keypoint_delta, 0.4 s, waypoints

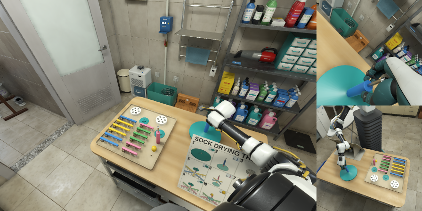R 316 649 577, 0 100 0, 20 0 98, 17, tips 14 31 124, 24 64 125, 6 62 125, -10 42 57, -22 42 51. Base. Head -30 42. Camera 790, 0 67 74, 100 0 0

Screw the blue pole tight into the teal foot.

R499500501498499516505499483t502513496i499494498m500494498r500501499l500500500 B500500500
